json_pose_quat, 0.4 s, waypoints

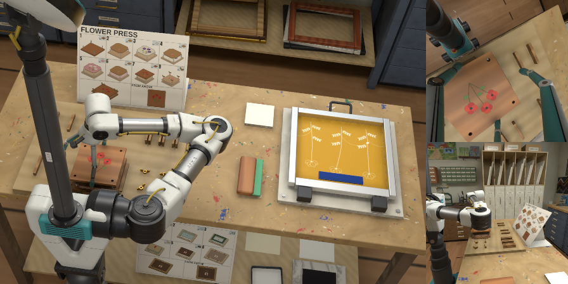R 379 84 93, 0 26 -97, 87 48 13, 163, tips 0 -97 199, 59 34 206, -83 50 199. Base. Camera -742 -410 1695, 62 3 -78, 12 -99 6
{"arm": {"position": [0.379, 0.084, 0.093], "rotation": [0.068, -0.495, -0.859, -0.113], "gripper": 0.163, "thumb": [0.000, -0.097, 0.199], "index": [0.059, 0.034, 0.206], "middle": [-0.083, 0.050, 0.199]}, "base": [0.000, 0.000, 0.000]}

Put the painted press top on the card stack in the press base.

{"arm": {"position": [0.376, 0.086, 0.089], "gripper": 0.147, "thumb": [0.001, -0.079, 0.205], "middle": [-0.064, 0.025, 0.206]}}
